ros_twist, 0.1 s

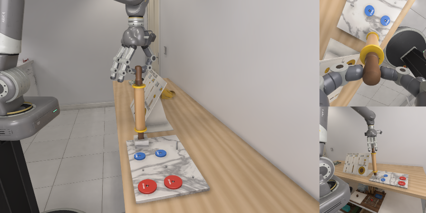R 541 84 347, 0 0 -100, -75 -66 0, 23, tips 0 -26 157, 30 97 176, 0 20 160, -30 95 176. Camera 649 -740 516, -2 93 -35, 100 2 0

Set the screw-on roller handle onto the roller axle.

twist: {linear: {x: 0.000, y: 0.000, z: 0.000}, angular: {x: 0.01, y: 0.00, z: -1.86}}
gripper: {position: 0.009}
thumb: {thumb_x: 0.000, thumb_y: 0.000, thumb_z: 0.000}
index: {index_x: 0.000, index_y: 0.000, index_z: 0.000}
middle: {middle_x: 0.000, middle_y: 0.000, middle_z: 0.000}
ring: {ring_x: 0.000, ring_y: 0.000, ring_z: 0.000}
